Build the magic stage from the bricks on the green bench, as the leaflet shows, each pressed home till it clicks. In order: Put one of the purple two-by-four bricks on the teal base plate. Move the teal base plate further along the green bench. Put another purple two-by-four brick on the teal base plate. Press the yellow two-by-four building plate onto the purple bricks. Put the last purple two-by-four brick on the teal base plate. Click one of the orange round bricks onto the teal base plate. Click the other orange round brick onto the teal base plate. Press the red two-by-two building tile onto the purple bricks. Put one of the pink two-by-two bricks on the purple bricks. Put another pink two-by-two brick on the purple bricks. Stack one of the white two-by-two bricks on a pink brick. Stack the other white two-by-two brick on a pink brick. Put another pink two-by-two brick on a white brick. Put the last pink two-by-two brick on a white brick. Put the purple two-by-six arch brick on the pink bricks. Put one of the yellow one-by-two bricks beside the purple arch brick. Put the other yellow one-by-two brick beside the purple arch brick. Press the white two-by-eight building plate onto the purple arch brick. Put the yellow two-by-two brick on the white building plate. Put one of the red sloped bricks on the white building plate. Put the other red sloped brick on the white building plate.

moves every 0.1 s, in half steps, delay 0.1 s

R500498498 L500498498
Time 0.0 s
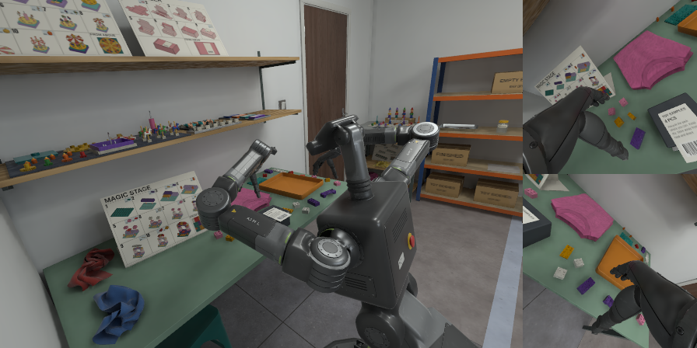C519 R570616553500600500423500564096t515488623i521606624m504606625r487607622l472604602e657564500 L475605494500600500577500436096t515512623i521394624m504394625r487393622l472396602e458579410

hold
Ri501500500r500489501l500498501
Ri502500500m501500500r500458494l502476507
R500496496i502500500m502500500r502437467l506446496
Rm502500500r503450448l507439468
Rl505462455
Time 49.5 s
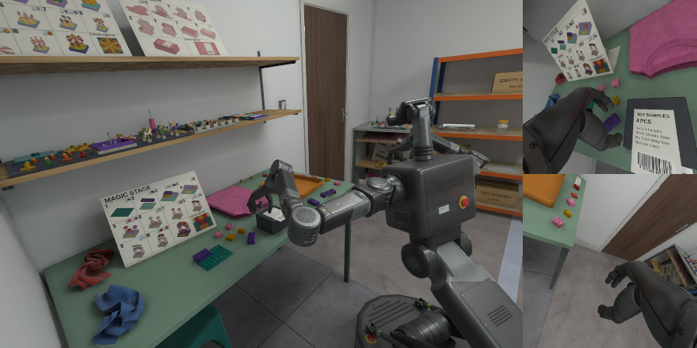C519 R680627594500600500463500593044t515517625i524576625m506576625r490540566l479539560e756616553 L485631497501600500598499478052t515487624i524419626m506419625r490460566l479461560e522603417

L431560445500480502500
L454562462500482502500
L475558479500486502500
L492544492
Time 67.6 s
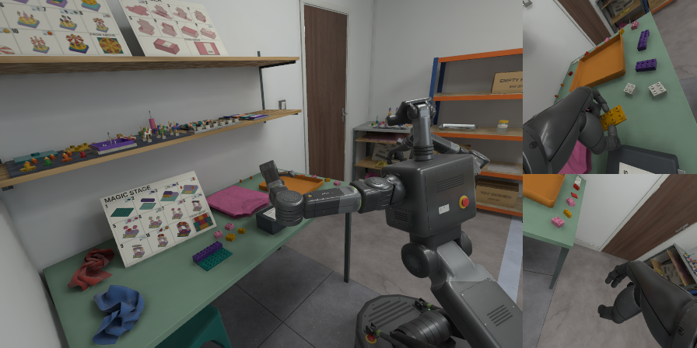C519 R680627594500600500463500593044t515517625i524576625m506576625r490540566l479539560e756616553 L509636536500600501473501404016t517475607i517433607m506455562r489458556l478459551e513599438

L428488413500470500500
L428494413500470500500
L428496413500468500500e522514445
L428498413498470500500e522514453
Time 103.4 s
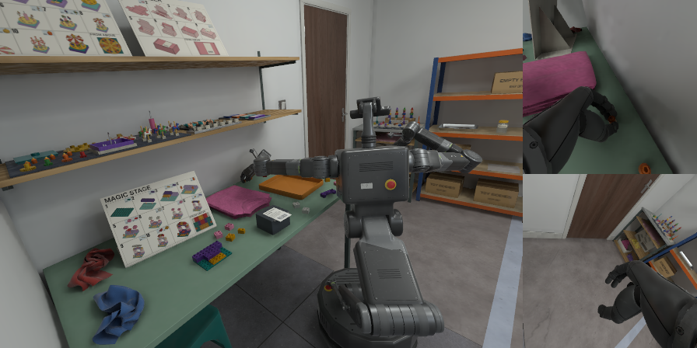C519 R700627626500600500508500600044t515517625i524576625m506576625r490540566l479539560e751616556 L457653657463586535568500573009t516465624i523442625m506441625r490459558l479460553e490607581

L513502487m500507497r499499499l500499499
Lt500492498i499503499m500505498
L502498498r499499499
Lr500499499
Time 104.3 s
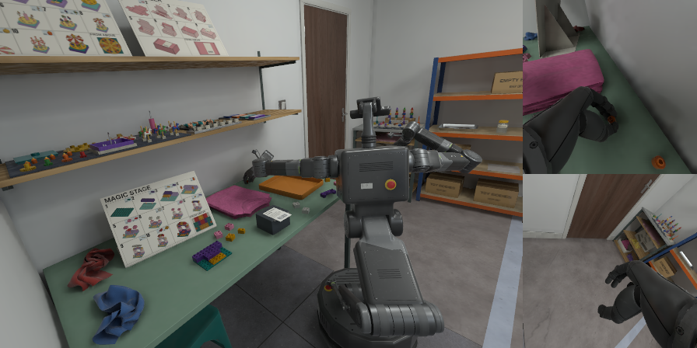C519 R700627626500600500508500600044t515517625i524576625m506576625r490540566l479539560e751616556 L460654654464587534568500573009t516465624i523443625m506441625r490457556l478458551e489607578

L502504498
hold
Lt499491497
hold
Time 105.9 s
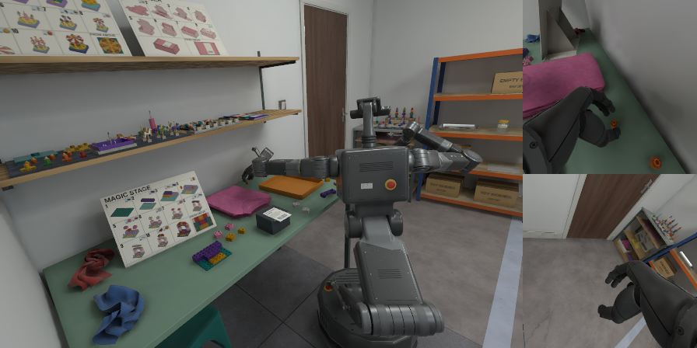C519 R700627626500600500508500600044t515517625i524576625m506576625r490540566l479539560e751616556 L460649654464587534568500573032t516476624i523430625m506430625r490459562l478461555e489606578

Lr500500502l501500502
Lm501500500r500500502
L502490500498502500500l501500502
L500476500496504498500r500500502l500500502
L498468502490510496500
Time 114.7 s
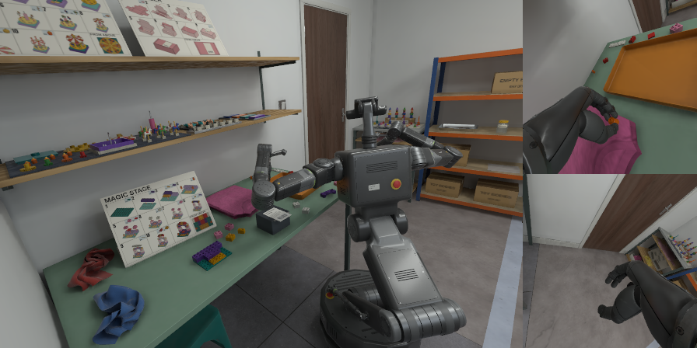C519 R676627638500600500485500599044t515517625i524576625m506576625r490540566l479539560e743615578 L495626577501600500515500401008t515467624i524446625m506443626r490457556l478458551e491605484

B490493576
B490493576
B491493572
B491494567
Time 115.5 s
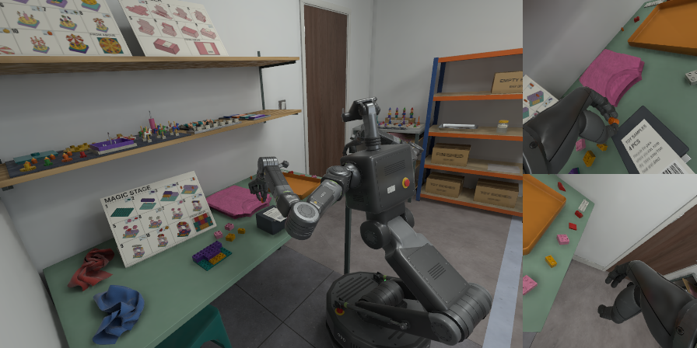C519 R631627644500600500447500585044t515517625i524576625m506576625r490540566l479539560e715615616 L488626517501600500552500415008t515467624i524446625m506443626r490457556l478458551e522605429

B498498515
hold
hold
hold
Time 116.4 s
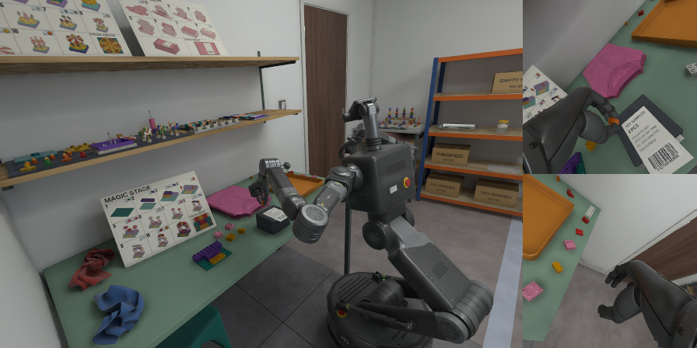C519 R626627644500600500444500583044t515517625i524576625m506576625r490540566l479539560e710615621 L488626511501600499555499417008t515467624i524445625m507443625r490457556l478458551e527605423

L437520431500492502500e531508485
L426524423500492502500e529512485
L424524421498492502500t500489497i499504499m499507497e518510491
L424524419498492502500t500488496m499508496e514508493
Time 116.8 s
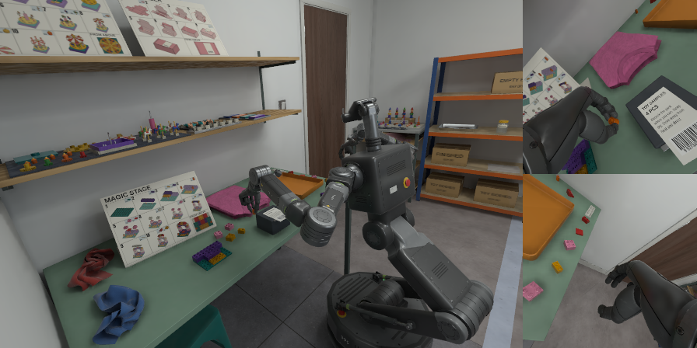C519 R626627644500600500444500583044t515517625i524576625m506576625r490540566l479539560e710616621 L476630499500600500559500419008t515467624i524445625m507443625r490457556l478458551e533606420

L426524421500490502500t501486496i499505498e506506498
L426524421500490502500e498506502
L424522423498490502500e492504504
L426524423498492502500t500487496
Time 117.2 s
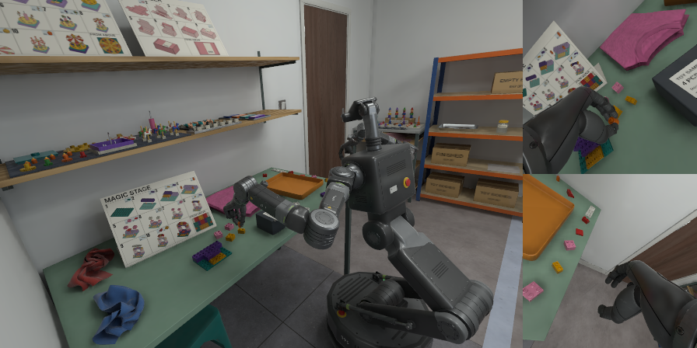C519 R626627644500600500444500583044t515517625i524576625m506576625r490540566l479539560e710615621 L461635483500600500564500423007t515467624i524446625m507443625r490457556l478458551e535608419

L426524423498492502500
L424524421498492502500
L426524421498490502500
L426522423500490504500
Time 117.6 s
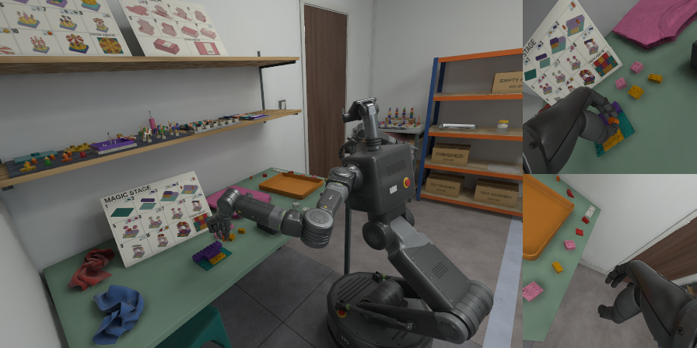C519 R626627644500600500444500583044t515517625i524576625m506576625r490540566l479539560e710616621 L445641467500600499568500427007t515466624i524446625m507443625r490457556l478458551e531607421

L431522429500492504500
L443522441498494502500
L460520458498494502500
L479522477
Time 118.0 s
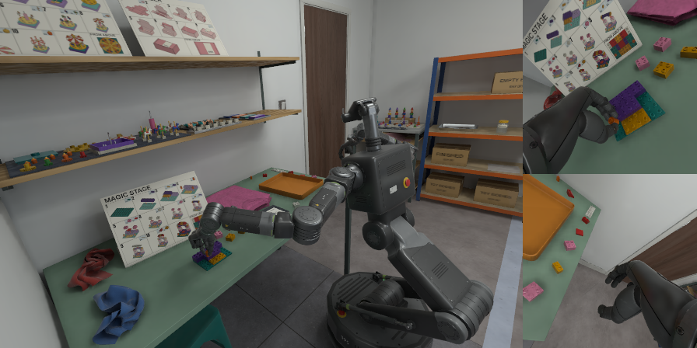C519 R626627644500600500444500583044t515517625i524576625m506576625r490540566l479539560e710616621 L431646452498600499572501431007t515466624i524446625m507443625r490457556l478458551e524607426

L492522492t500489497e496512504
L500514500t500491498i499503499m499507497
hold
hold
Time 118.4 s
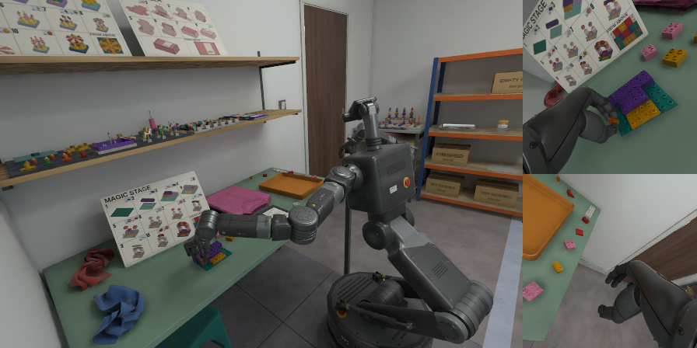C519 R626627644500600500444500583044t515517625i524576625m506576625r490540566l479539560e710615621 L428650449498600499573501432007t515467624i524446625m506443625r490457556l478458551e522608427

Lm500506497
hold
hold
hold
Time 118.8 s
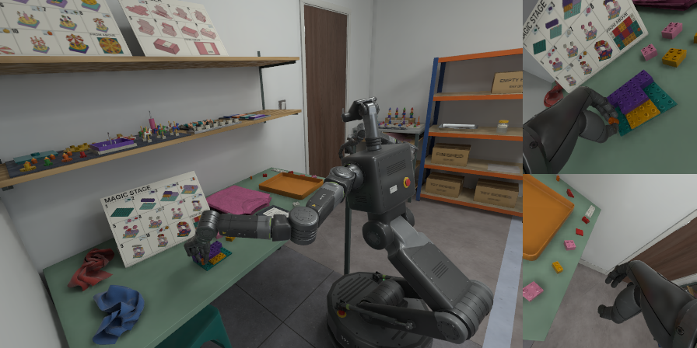C519 R626627644500600500444500583044t515517625i524576625m506576625r490540566l479539560e710615621 L428650449498600499574501432008t515467624i524445625m506443625r490457556l478458551e522608427

L502496502
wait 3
L504498500500500498500
L504500500498500496500
L504504500
L502508500
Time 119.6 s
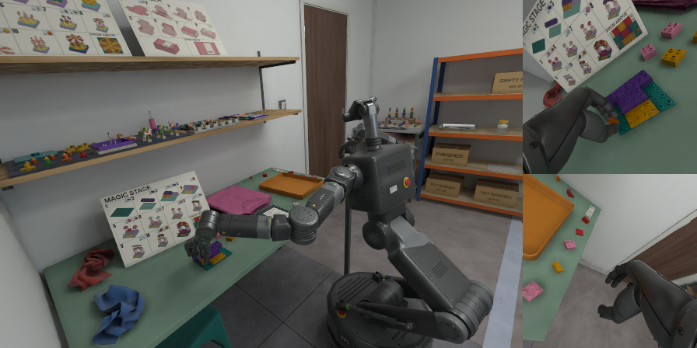C519 R626627644500600500444500583044t515517625i524576625m506576625r490540566l479539560e710615621 L429650449499600498574500432008t515467624i524445625m506443625r490457556l478458551e522608427

L502508500
L502506500
L502506502
L502508502
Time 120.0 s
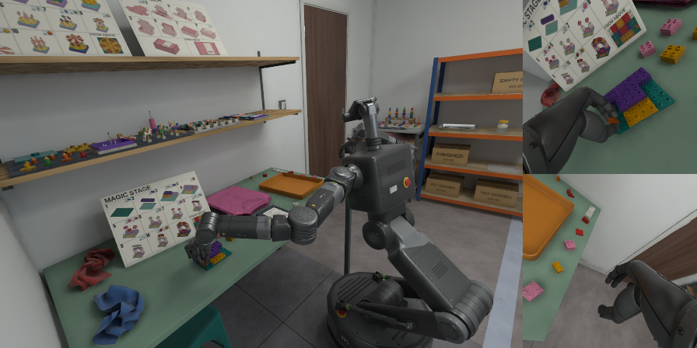C519 R626627644500600500444500583044t515517625i524576625m506576625r490540566l479539560e710615621 L429652449499600498574499432008t515467624i524445625m506443625r490457556l478458551e522608427

L502508500t500490497
Lt500488496i499504499m500507497
L502500500t500487495i499505498
L502498500t500486495m500508496
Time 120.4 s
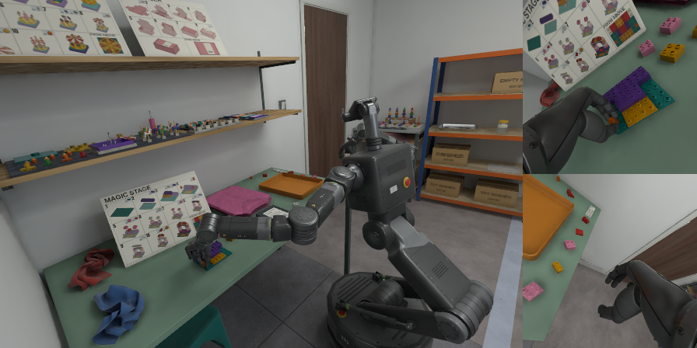C519 R626627644500600500444500583044t515517625i524576625m506576625r490540566l479539560e710615621 L429653449499600498574499432007t515467624i524445625m506443625r490457556l478458551e522608427

hold
Li498505498
L502498502t500491497i499503499m499506497
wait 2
L500496502t500495499i499502500m500503499
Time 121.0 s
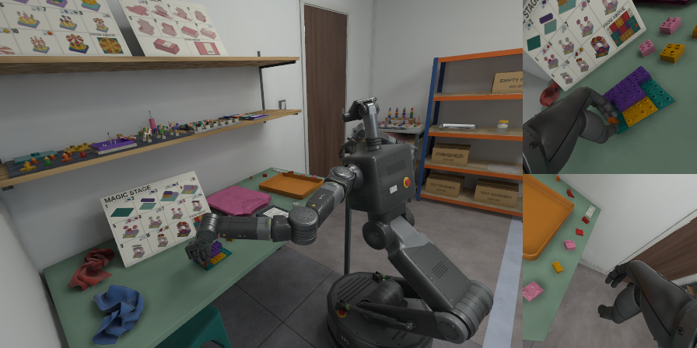C519 R626627644500600500444500583044t515517625i524576625m506576625r490540566l479539560e710615621 L429653449499600498574499432008t515467624i524445625m507443625r490457556l478458551e522608427

Lt500499500i499500500m501500500
Lt500501500i500499500m500499500
L502492502t500501500i500498500m500498500
L504474502500498500500t500502500i500498500m500498500
L510454510502496500500t500502500i500497500m500497500
L534442533504490500500t500508500i500489500m500491500r500501504l500501503
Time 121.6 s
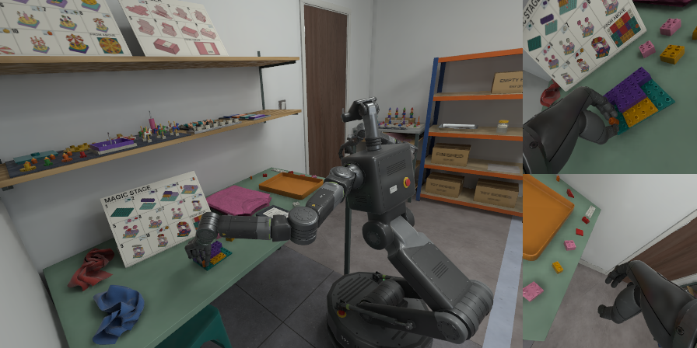C519 R626627644500600500444500583044t515517625i524576625m506576625r490540566l479539560e710615621 L429652449500600498574499433012t515469624i524443625m507441625r490457556l478458551e522608427

L557444555506482500500t500508500i500487500m500489500
L571450573508478500500t500505500r500502507l501502506
L576458579510478498500t500502500e551504472
L578462581510478498500r500500503l500500503
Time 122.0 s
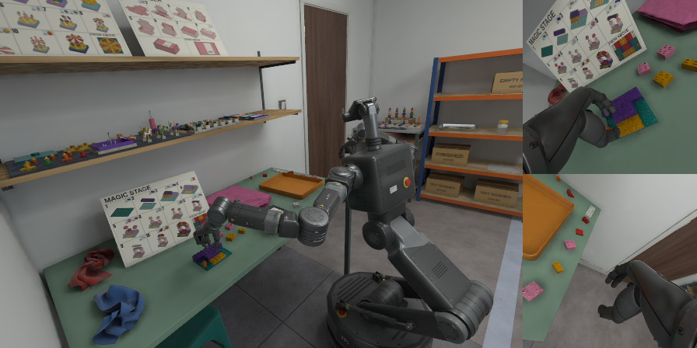C519 R626627644500600500444500583044t515517625i524576625m506576625r490540566l479539560e710615621 L439641458499600501581501441031t515477624i524431625m507430625r490459560l478460554e530606421

L578462581510478498500m499500500r500500502l500500502
L578460581510478496500r500500502l500500502
L578460583510478496500e518492491
L576462581510478496500r500500502e506496498
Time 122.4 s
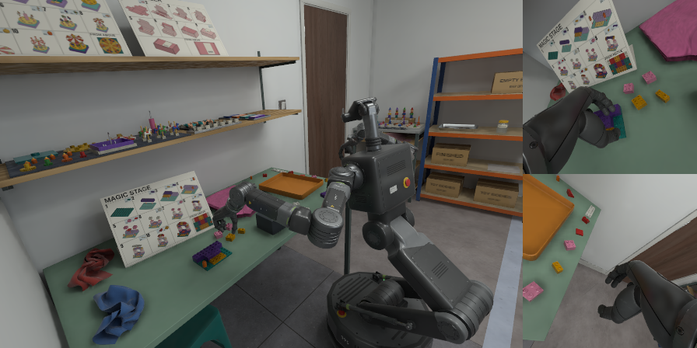C519 R626627644500600500444500583044t515517625i524576625m506576625r490540566l479539560e710616621 L454634474500600508589504454033t515477624i524430625m506429625r490459564l478461558e538605417

L576462581510478496500e496494502
L576462581510478494500e488488505
L578462581510478494500e478486509
L576462581510480494500e465488516
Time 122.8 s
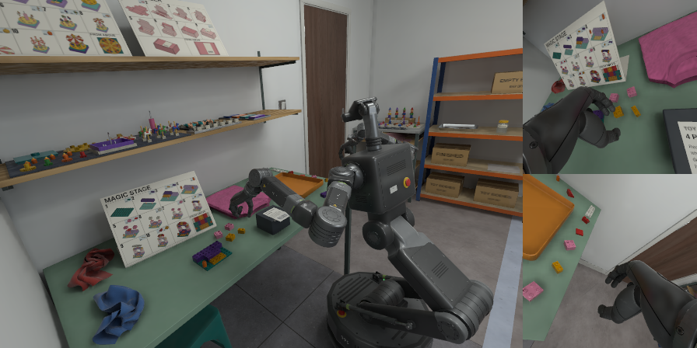C519 R626627644500600500444500583044t515517625i524576625m506576625r490540566l479539560e710615621 L469626490501599514595504468033t515477624i524430625m506429625r490459566l478461559e538604417

L574464577510480494500e451488526
L563468565508482494500
L548476552506486494500
L534482537504490496500
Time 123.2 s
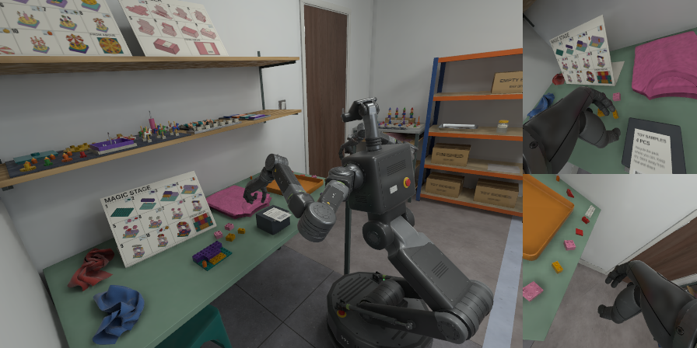C519 R626627644500600500444500583044t515517625i524576625m506576625r490540566l479539560e710615621 L484619505502598520598502482033t515477624i524429625m506429625r490459566l478461559e530602421

L523488525504494498500
L513492513
hold
hold
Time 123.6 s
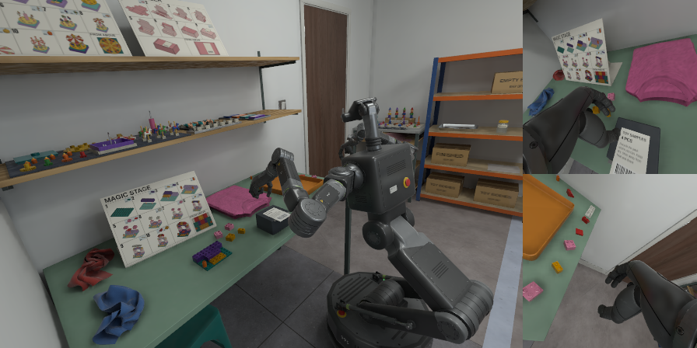C519 R626627644500600500444500583044t515517625i524576625m506576625r490540566l479539560e710615621 L489617511502597522599501487033t515477624i524429625m506429625r490459566l478461559e525600425

hold
hold
hold
L500500500
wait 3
B500500497
B501501489
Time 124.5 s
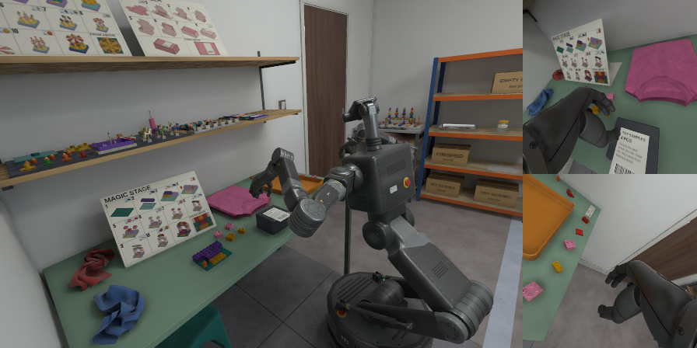C519 R626627644500600500444500583044t515517625i524576625m506576625r490540566l479539560e710615621 L489617511503597523599500487033t515477624i524429625m506429625r490459566l478461559e525600425

B503502476
B505503463
B506503452
B507504442
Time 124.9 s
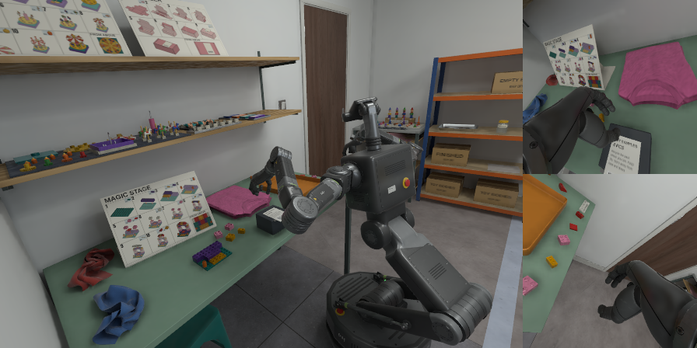C519 R634627644500600500450500586044t515517625i524576625m506576625r490540566l479539560e716615616 L489617521504597522598500481033t515477624i524429625m506429625r490459566l478461559e518600432

L500498502 B508504435
B509505429
B510505426
B510505424
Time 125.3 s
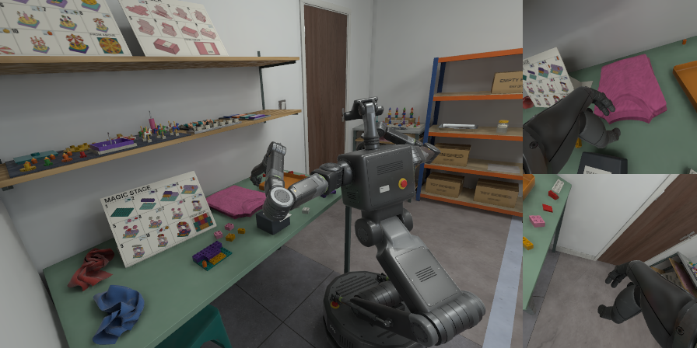C519 R657627642500600500467500594044t515517625i524576625m506576625r490540566l479539560e731615598 L490617549508597521593500462033t515477624i524429625m506429625r490459566l478461559e502600456

B510505425
B509505428
B508505434
B507504441
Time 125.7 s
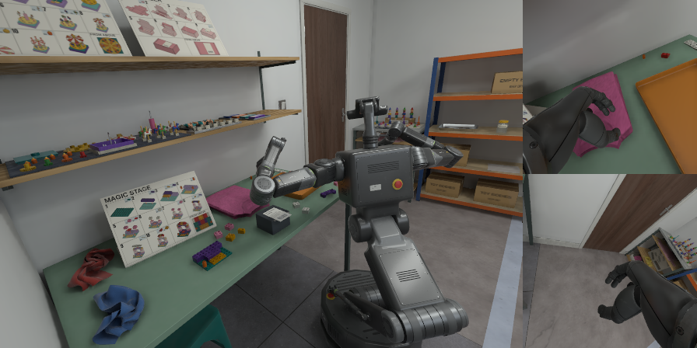C519 R682627635500600500489500599044t515517625i524576625m506576625r490540566l479539560e745615575 L498617582513597519582500442033t515477624i524429625m506429625r490459566l478461559e489600489

B506503449
B505503460
B504502472
B502501486
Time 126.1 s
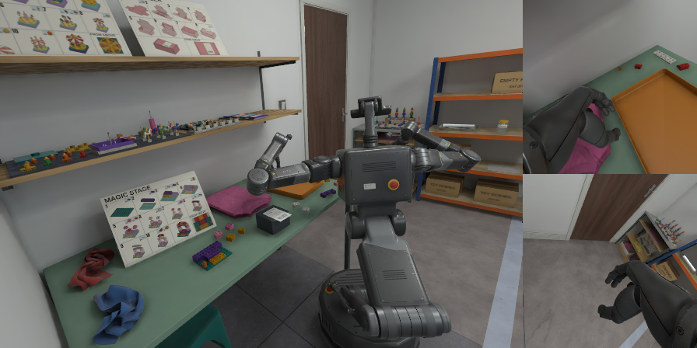C519 R698627626500600500505500600044t515517625i524576625m506576625r490540566l479539560e751615557 L509617602516597516572500430033t515477624i524429625m506429625r490459566l478461559e485600512

hold
hold
hold
hold
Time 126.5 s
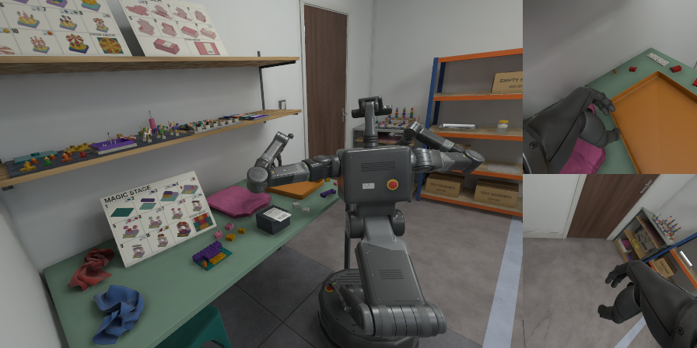C519 R701627625500600500507500600044t515517625i524576625m506576625r490540566l479539560e752615555 L510617606516597516570500428033t515477624i524429625m506429625r490459566l478461559e485600516

hold
L489506519500492500500
L476512539500484500500
L461522564500474500500
